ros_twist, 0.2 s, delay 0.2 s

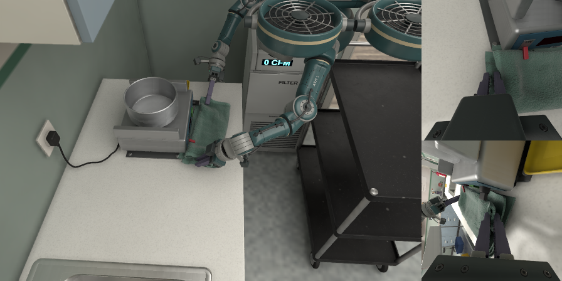R 400 207 942, 18 85 -50, 14 -53 -84, 6. L 411 488 929, 58 -23 -78, -15 -97 17, 8. Camera 338 1072 1796, 4 -62 -79, -100 -5 0

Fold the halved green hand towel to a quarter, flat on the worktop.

right_twist: {linear: {x: 0.000, y: 0.000, z: 0.000}, angular: {x: 0.00, y: 0.00, z: 0.00}}
right_gripper: {position: 0.007}
left_twist: {linear: {x: -0.003, y: -0.016, z: 0.000}, angular: {x: 0.00, y: 0.00, z: 0.00}}
left_gripper: {position: 0.006}
